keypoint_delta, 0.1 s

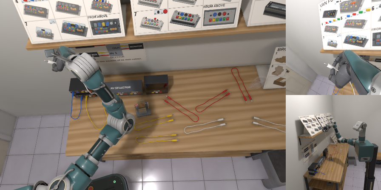R -415 615 433, -81 59 -6, -8 0 100, 1, tips 18 34 106, 19 56 108, 7 45 63, -10 43 56, -22 42 51. Base. Camera 1276, -9 91 42, 100 10 0

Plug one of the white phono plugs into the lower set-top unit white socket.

R501501499500499505501499496t501506498i501494497m500500500r500499500l500500500 B500500500
